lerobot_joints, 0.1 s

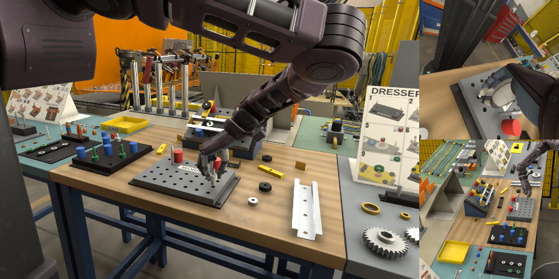R joints 55 67 -92 105 110 -59 -98, 306 -220 59, -1 1 -100, -49 87 2, 12, tips 12 24 105, 21 48 106, 5 49 105, -9 36 47, -18 35 43. Torso joints 799. Base. Camera -230 -433 366, 87 36 -34, 39 -92 2
{"j1.pos": 54.5, "j2.pos": 67.0, "j3.pos": -92.0, "j4.pos": 104.5, "j5.pos": 109.7, "j6.pos": -58.8, "j7.pos": -98.3, "grip.pos": 15, "thumb_x.pos": 11.7, "thumb_y.pos": 23.5, "thumb_z.pos": 104.5, "index_x.pos": 20.7, "index_y.pos": 48.0, "index_z.pos": 105.9, "middle_x.pos": 5.5, "middle_y.pos": 49.0, "middle_z.pos": 104.8, "ring_x.pos": -8.6, "ring_y.pos": 35.7, "ring_z.pos": 46.9, "little_x.pos": -18.4, "little_y.pos": 35.1, "little_z.pos": 42.9, "t1.pos": 798.6, "forward.pos": 0.0, "left.pos": 0.0, "turn_left.pos": 0.0}

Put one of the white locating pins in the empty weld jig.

{"j1.pos": 54.5, "j2.pos": 66.5, "j3.pos": -92.1, "j4.pos": 103.8, "j5.pos": 109.9, "j6.pos": -59.2, "j7.pos": -98.2, "grip.pos": 0, "thumb_x.pos": 14.6, "thumb_y.pos": 40.6, "thumb_z.pos": 99.5, "index_x.pos": 18.3, "index_y.pos": 38.4, "index_z.pos": 102.2, "middle_x.pos": 4.8, "middle_y.pos": 42.5, "middle_z.pos": 102.0, "ring_x.pos": -8.7, "ring_y.pos": 35.9, "ring_z.pos": 46.6, "little_x.pos": -18.1, "little_y.pos": 35.1, "little_z.pos": 42.9, "t1.pos": 798.6, "forward.pos": -0.1, "left.pos": -0.1, "turn_left.pos": 0.0}
